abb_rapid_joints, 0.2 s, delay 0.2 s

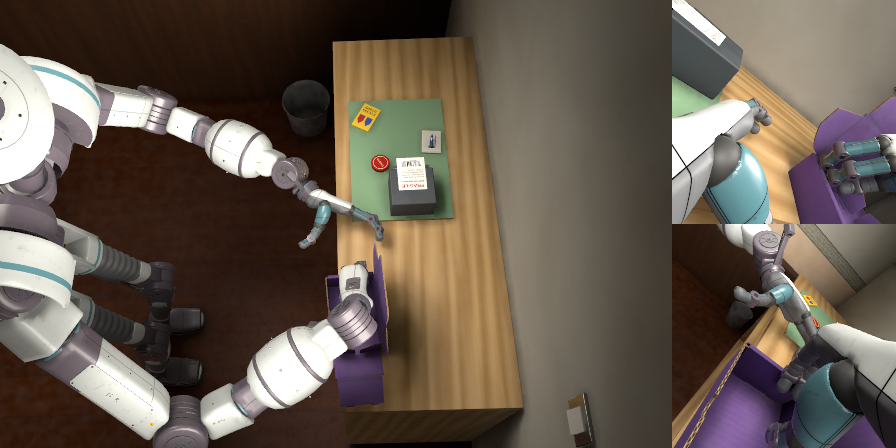R joints 53 29 -31 94 72 -77 -61, 709 -91 868, 18 9 -98, 0 100 9, 40, tips 21 28 153, 30 88 155, 6 88 154. L joints 28 33 -30 100 83 -21 33, 671 46 849, 9 -97 -23, -99 -11 6, 119, tips 21 44 130, 30 -159 131, 5 -160 132. Torso joints 504. Base. Camera 687 -597 2393, -2 42 -91, 100 -2 -3
T_ROB_R: MoveAbsJ [52.7,28.7,-31.4,93.9,72.1,-77.0,-60.9], vmax, fine, tool0;
T_ROB_R: g_MoveTo 40.1;
T_ROB_R: Set_thumb [21.4,27.6,153.3];
T_ROB_R: Set_index [29.8,88.0,154.8];
T_ROB_R: Set_middle [5.9,88.3,154.3];
T_ROB_L: MoveAbsJ [28.4,33.2,-29.7,100.2,82.8,-21.0,33.0], vmax, fine, tool0;
T_ROB_L: g_MoveTo 119.0;
T_ROB_L: Set_thumb [20.9,44.0,130.2];
T_ROB_L: Set_index [29.9,-159.2,130.8];
T_ROB_L: Set_middle [5.2,-159.9,131.9];
Set_torso [503.7];
Set_base [0.0,0.0,0.0];

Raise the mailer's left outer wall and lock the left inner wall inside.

T_ROB_R: MoveAbsJ [55.4,28.3,-31.9,92.3,76.1,-82.0,-61.1], vmax, fine, tool0;
T_ROB_R: g_MoveTo 40.4;
T_ROB_R: Set_thumb [21.3,28.2,152.9];
T_ROB_R: Set_index [29.5,87.4,154.0];
T_ROB_R: Set_middle [6.0,88.8,154.3];
T_ROB_L: MoveAbsJ [29.5,31.4,-30.6,99.5,79.2,-21.0,35.7], vmax, fine, tool0;
T_ROB_L: Set_thumb [21.0,40.6,132.5];
T_ROB_L: Set_index [29.8,-157.2,133.8];
T_ROB_L: Set_middle [6.0,-156.9,135.5];
